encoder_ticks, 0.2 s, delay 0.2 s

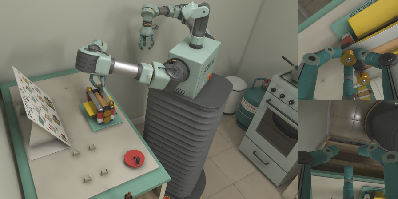R joints 99 50 -87 116 -122 120 75, 435 -239 1042, -1 -1 -100, -66 75 0, 40, tips 0 -28 147, 24 14 147, -24 14 146. L joints 111 42 -119 113 -105 84 -168, 457 212 971, 0 0 -100, -87 49 0, 22, tips 0 20 146, 17 -10 147, -16 -9 147. Torso joints 380. Base. Camera -308 1117 1847, 34 -70 -63, -86 -51 9
3171,2615,1061,3366,664,3413,2897,40,0,-28,147,24,14,147,-24,14,146,3310,2527,699,3333,849,3006,133,22,0,20,146,17,-10,147,-16,-9,147,380,0,0,2048

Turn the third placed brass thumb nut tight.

3171,2615,1061,3367,664,3414,2898,40,0,-28,147,24,14,146,-24,15,146,3298,2533,718,3334,836,3024,351,31,0,25,147,21,-12,147,-20,-11,147,380,0,0,2048
